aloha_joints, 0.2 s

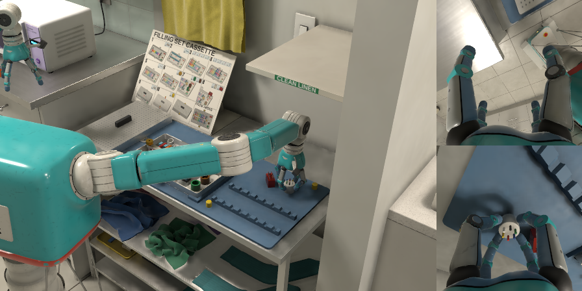R joints 76 91 -83 61 -71 80 99, 454 -664 786, 0 1 -100, 40 92 1, 37, tips 0 -25 123, 25 0 123, 0 26 122, -24 0 123. L joints 100 69 -50 106 -65 114 -22, 410 249 1010, 0 0 -100, 0 -100 0, 126, tips 0 73 123, 73 0 123, 0 -73 123, -73 0 123. Torso joints 265. Base. Camera -861 -922 1789, 78 29 -55, 35 -94 0
[1.754, 1.200, -0.879, 1.855, -1.135, 1.987, -0.382, 1.00, 0.000, 0.073, 0.123, 0.073, 0.000, 0.123, 0.000, -0.073, 0.123, -0.073, 0.000, 0.123, 1.328, 1.596, -1.447, 1.069, -1.244, 1.392, 1.723, 0.29, 0.000, -0.025, 0.123, 0.025, 0.000, 0.123, 0.000, 0.026, 0.122, -0.024, 0.000, 0.123, 0.265, 0.000, 0.000, 0.000]

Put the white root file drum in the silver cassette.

[1.754, 1.200, -0.879, 1.855, -1.135, 1.987, -0.382, 1.00, 0.000, 0.073, 0.123, 0.073, 0.000, 0.123, 0.000, -0.073, 0.123, -0.073, 0.000, 0.123, 1.328, 1.596, -1.447, 1.070, -1.244, 1.392, 1.723, 0.24, 0.000, -0.020, 0.123, 0.020, 0.000, 0.123, 0.000, 0.022, 0.122, -0.019, 0.000, 0.123, 0.265, 0.000, 0.000, 0.000]
